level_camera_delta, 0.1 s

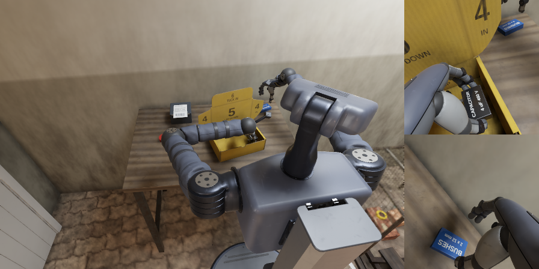R 340 783 1128, -2 100 3, -42 -4 91, 70, tips 15 4 124, 24 89 125, 6 89 125, -10 40 66, -22 39 59. L 214 818 847, 37 92 12, 32 -1 -95, 53, tips 15 -9 124, 24 -77 125, 7 -78 125, -10 -43 56, -22 -42 51. Base. Camera 873, -3 69 73, 100 4 0

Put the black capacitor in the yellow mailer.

R500523501501500500501t500500500i500500500m500500500r500500500l500500500 L499529501500500500485t501488499i499506500m500505499r500500500l501500500 B500500500
